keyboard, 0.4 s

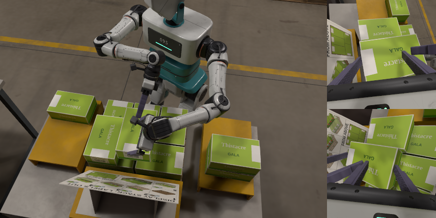R -98 971 657, -30 83 -48, 2 51 86, 81. L -112 972 517, -44 84 30, 22 -23 95, 128. Base. Camera 2068, 1 82 57, 100 -1 0

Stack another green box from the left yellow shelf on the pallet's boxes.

R> a7 f70 w1 x4 L> a8 f70 w1 x2
